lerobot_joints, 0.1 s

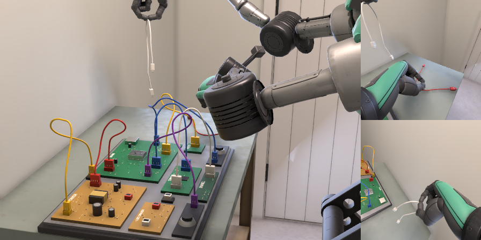R joints 71 33 -7 67 61 -94 -25, 636 -322 309, 8 19 -98, 83 53 17, 0, tips 18 38 107, 19 51 109, 6 44 66, -10 42 58, -21 41 53. L joints 73 -4 -90 80 33 -38 79, 423 -321 94, -12 -54 -83, -85 49 -20, 0, tips 14 -42 124, 17 -54 126, 7 -44 68, -10 -42 60, -22 -40 55. Torso joints 248. Base. Camera 183 1012 514, 25 -91 -32, -97 -26 0
{"right_j1.pos": 71.2, "right_j2.pos": 32.5, "right_j3.pos": -7.4, "right_j4.pos": 67.1, "right_j5.pos": 60.6, "right_j6.pos": -94.1, "right_j7.pos": -25.3, "right_grip.pos": 0, "right_thumb_x.pos": 17.5, "right_thumb_y.pos": 37.9, "right_thumb_z.pos": 106.7, "right_index_x.pos": 19.1, "right_index_y.pos": 51.2, "right_index_z.pos": 108.6, "right_middle_x.pos": 6.3, "right_middle_y.pos": 43.8, "right_middle_z.pos": 66.0, "right_ring_x.pos": -9.8, "right_ring_y.pos": 41.9, "right_ring_z.pos": 58.4, "right_little_x.pos": -21.3, "right_little_y.pos": 40.7, "right_little_z.pos": 53.1, "left_j1.pos": 73.1, "left_j2.pos": -4.1, "left_j3.pos": -89.6, "left_j4.pos": 80.3, "left_j5.pos": 33.0, "left_j6.pos": -38.5, "left_j7.pos": 79.4, "left_grip.pos": 0, "left_thumb_x.pos": 13.9, "left_thumb_y.pos": -41.6, "left_thumb_z.pos": 123.7, "left_index_x.pos": 16.7, "left_index_y.pos": -54.0, "left_index_z.pos": 125.9, "left_middle_x.pos": 6.6, "left_middle_y.pos": -44.1, "left_middle_z.pos": 68.0, "left_ring_x.pos": -9.9, "left_ring_y.pos": -41.7, "left_ring_z.pos": 60.5, "left_little_x.pos": -21.7, "left_little_y.pos": -40.3, "left_little_z.pos": 54.8, "t1.pos": 248.5, "forward.pos": 0.0, "left.pos": 0.0, "turn_left.pos": 0.0}

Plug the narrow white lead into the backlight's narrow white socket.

{"right_j1.pos": 73.9, "right_j2.pos": 32.4, "right_j3.pos": -8.0, "right_j4.pos": 65.9, "right_j5.pos": 60.7, "right_j6.pos": -95.4, "right_j7.pos": -25.9, "right_grip.pos": 0, "right_thumb_x.pos": 17.5, "right_thumb_y.pos": 42.0, "right_thumb_z.pos": 104.6, "right_index_x.pos": 19.8, "right_index_y.pos": 47.1, "right_index_z.pos": 106.1, "right_middle_x.pos": 5.9, "right_middle_y.pos": 44.0, "right_middle_z.pos": 65.7, "right_ring_x.pos": -9.9, "right_ring_y.pos": 41.9, "right_ring_z.pos": 58.2, "right_little_x.pos": -20.9, "right_little_y.pos": 40.7, "right_little_z.pos": 53.3, "left_j1.pos": 74.1, "left_j2.pos": -1.5, "left_j3.pos": -88.8, "left_j4.pos": 84.0, "left_j5.pos": 34.0, "left_j6.pos": -40.6, "left_j7.pos": 79.4, "left_grip.pos": 23, "left_thumb_x.pos": 14.9, "left_thumb_y.pos": -17.6, "left_thumb_z.pos": 123.7, "left_index_x.pos": 15.7, "left_index_y.pos": -76.0, "left_index_z.pos": 125.9, "left_middle_x.pos": 6.6, "left_middle_y.pos": -44.1, "left_middle_z.pos": 74.0, "left_ring_x.pos": -9.9, "left_ring_y.pos": -40.7, "left_ring_z.pos": 64.9, "left_little_x.pos": -20.8, "left_little_y.pos": -39.3, "left_little_z.pos": 58.4, "t1.pos": 248.5, "forward.pos": 0.0, "left.pos": 0.2, "turn_left.pos": 0.0}
